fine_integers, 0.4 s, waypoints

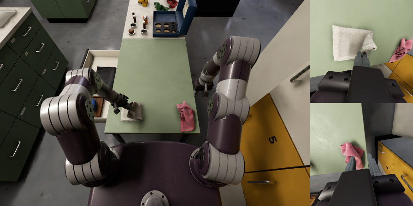R 492 -276 295, 0 0 -100, 3 -100 0, 38. L 439 169 212, 3 -45 -89, 5 -89 45, 4. Base. Head 0 60. Camera 10 -1 1024, 50 0 -87, 0 -100 0
49154,-27601,29461,31379,464,27,3794,43921,16872,21240,26739,712,307,417,0,0,0,-2,10487

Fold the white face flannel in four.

49156,-27538,29469,31378,465,22,3794,43761,19877,19067,25976,645,379,227,17,8,1,-4,10487
